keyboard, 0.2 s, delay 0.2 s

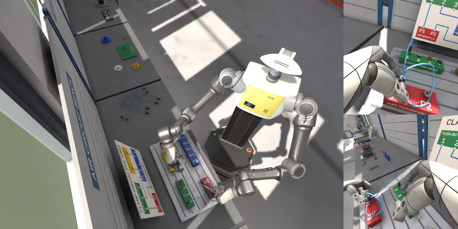R 76 1185 394, 67 71 -23, -32 -1 -95, 15, tips 16 29 123, 18 73 123, 7 47 80, -11 43 71. L 253 1327 278, -54 72 44, 61 -4 79, 3, tips 18 -38 122, 19 -66 123, 7 -49 67, -11 -47 60. Base. Camera 1406, 0 84 54, 100 0 0

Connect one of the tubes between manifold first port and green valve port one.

L> a2 r10 j2 z6 thumb -1 3 0 index -1 -3 0
